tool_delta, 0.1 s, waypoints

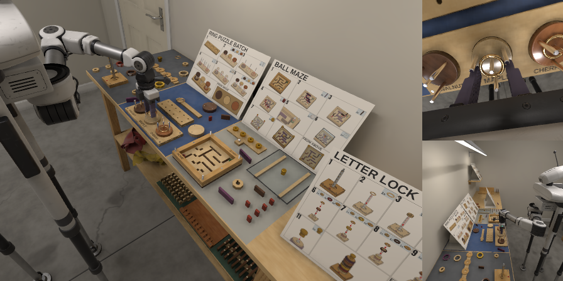R -234 636 900, 0 100 0, 62 0 -78, 38. Base. Camera 696, 3 66 75, 100 -4 0

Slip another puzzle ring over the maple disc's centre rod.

R500500516500500499490 B500500500
